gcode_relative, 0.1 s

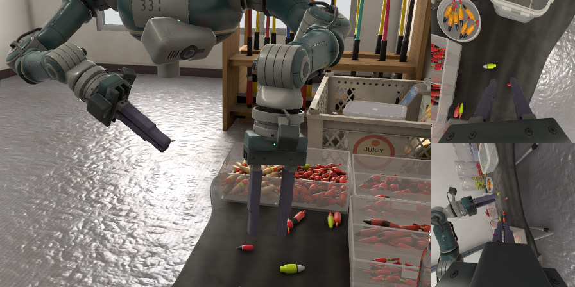R 367 87 405, 18 84 -52, -30 -46 -84, 2. L 457 282 326, 13 -3 -99, 37 -93 8, 31. Camera 1011 359 665, -90 -25 -35, -26 96 -1

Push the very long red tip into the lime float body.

T1 G91 G1 X0.0 Y0.0 Z0.0 A0.0 B0.0 C0.0 S0.0
T2 G91 G1 X1.2 Y3.2 Z0.5 A1.5 B-0.6 C-7.1 S31.0
